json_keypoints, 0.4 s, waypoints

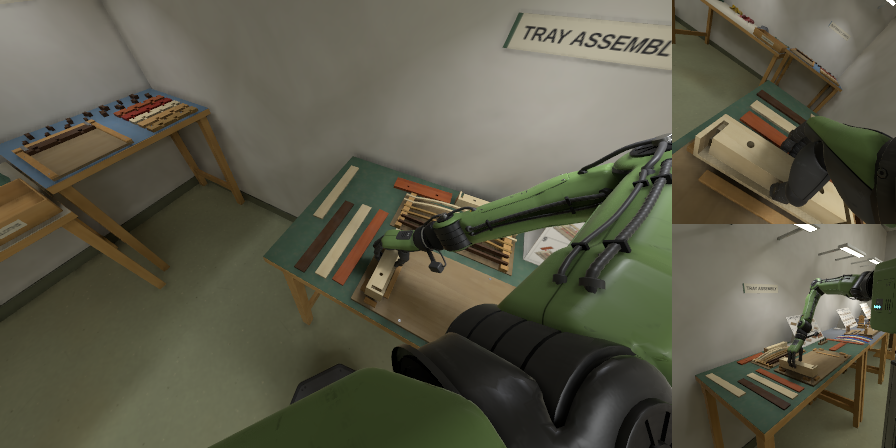R 367 -305 66, 1 3 -100, 80 60 2, 35, tips 15 22 124, 24 72 125, 6 72 125, -10 38 59. Base. Head -23 52. Camera 120 -31 659, 57 -24 -78, -39 -92 0
{"arm": {"points": [366.3, -308.2, 185.9, 344.8, -321.3, 65.4, 389.0, -288.4, 66.5], "thumb": [15.0, 21.9, 124.2], "index": [24.2, 71.9, 125.4], "middle": [5.9, 72.1, 125.1], "ring": [-9.9, 37.6, 58.9]}, "base": [0.0, 0.0, 0.000], "head": [-0.399, 0.899]}

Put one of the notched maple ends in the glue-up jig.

{"arm": {"points": [366.0, -307.5, 185.8, 350.4, -316.3, 65.5, 382.6, -292.3, 66.3], "thumb": [17.3, 49.9, 116.2], "index": [22.6, 58.3, 122.1], "middle": [5.4, 57.5, 120.1], "ring": [-9.9, 37.5, 58.9]}, "base": [-0.1, 0.0, 0.001], "head": [-0.395, 0.902]}
